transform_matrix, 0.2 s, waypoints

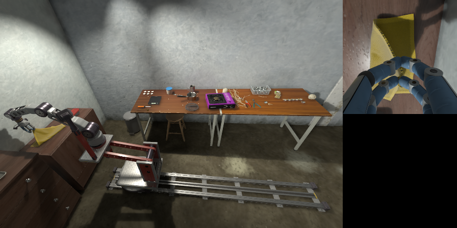R 1020 16 212, -1 -8 -100, 100 -1 -1, 0, tips 19 -3 147, 18 6 149, -18 5 147, -18 -10 148. Base. Camera -705 913 1213, 15 -76 -63, -99 -13 -8
matrix: 0.008 1.000 -0.009 1.020 0.997 -0.009 -0.082 0.016 -0.082 -0.009 -0.997 0.212; gripper: 0.000; thumb: 0.019 -0.003 0.147; index: 0.018 0.006 0.149; middle: -0.018 0.005 0.147; ring: -0.018 -0.010 0.148
base: 0.000 0.000 0.000

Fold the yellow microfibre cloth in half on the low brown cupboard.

matrix: 0.011 1.000 -0.009 1.019 0.997 -0.012 -0.080 0.015 -0.080 -0.008 -0.997 0.211; thumb: 0.019 0.027 0.127; index: 0.018 -0.037 0.115; middle: -0.018 -0.034 0.118; ring: -0.018 0.034 0.116
